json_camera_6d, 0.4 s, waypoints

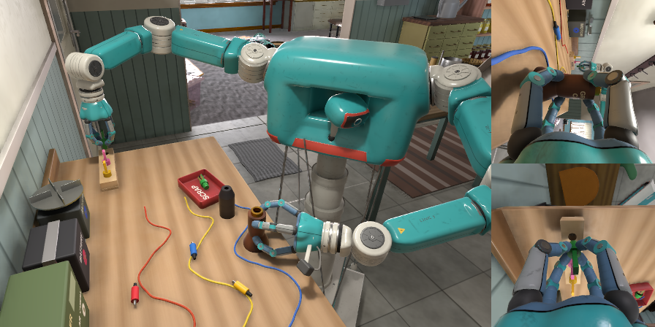R -415 -67 945, -1 85 53, 92 22 -33, 13, tips 0 -12 121, 14 0 122, 0 14 122, -12 0 121. L 32 129 672, -95 -11 30, -27 -24 -93, 44, tips 0 29 122, 28 0 123, 0 -28 123, -32 0 122. Base. Camera 521, 1 -85 -53
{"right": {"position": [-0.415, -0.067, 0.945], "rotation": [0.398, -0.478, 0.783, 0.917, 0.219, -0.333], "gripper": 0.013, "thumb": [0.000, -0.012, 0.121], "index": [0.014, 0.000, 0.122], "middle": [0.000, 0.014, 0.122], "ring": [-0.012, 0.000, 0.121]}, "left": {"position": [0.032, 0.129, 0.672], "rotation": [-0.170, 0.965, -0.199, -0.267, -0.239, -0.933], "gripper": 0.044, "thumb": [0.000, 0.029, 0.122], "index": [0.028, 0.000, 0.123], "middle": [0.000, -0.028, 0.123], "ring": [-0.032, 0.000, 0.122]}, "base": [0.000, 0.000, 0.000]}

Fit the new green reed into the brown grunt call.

{"right": {"position": [-0.365, -0.076, 0.895], "rotation": [0.236, -0.508, 0.828, 0.972, 0.134, -0.195], "gripper": 0.000, "thumb": [0.000, 0.016, 0.098], "index": [-0.025, 0.000, 0.082], "middle": [0.000, -0.027, 0.080], "ring": [0.026, 0.000, 0.084]}, "left": {"position": [0.031, 0.129, 0.672], "rotation": [-0.170, 0.965, -0.200, -0.268, -0.240, -0.933], "gripper": 0.029, "thumb": [0.001, -0.001, 0.106], "index": [-0.016, -0.008, 0.091], "middle": [0.008, 0.018, 0.085], "ring": [0.009, -0.010, 0.097]}, "base": [0.000, 0.000, 0.000]}
